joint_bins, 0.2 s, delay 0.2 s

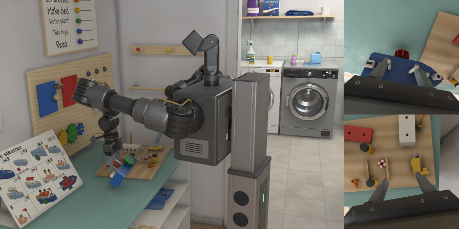R joints 104 57 -124 116 -50 -16 -60, 522 -359 104, 36 9 -93, 39 -92 6, 73. L joints 104 8 -119 97 -59 13 13, 502 71 114, -5 -5 -100, 25 -97 4, 67. Torso joints 637. Base. Camera -526 1385 792, 46 -85 -26, -88 -48 -2

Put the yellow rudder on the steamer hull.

119 142 137 120 135 131 114 169 133 130 124 143 136 105 94 133 127 128 128 128
